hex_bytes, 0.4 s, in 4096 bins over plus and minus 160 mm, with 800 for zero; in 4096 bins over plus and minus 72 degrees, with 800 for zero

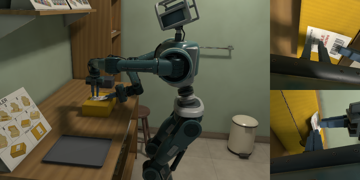R -165 557 1415, -94 32 12, -31 -95 4, 0. L -246 549 1427, -1 100 0, 99 1 -12, 18. Base. Camera 649, 1 34 94, 100 -2 0

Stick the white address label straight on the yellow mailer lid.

800800800800800800FFA8018028F6800800800D50800800800
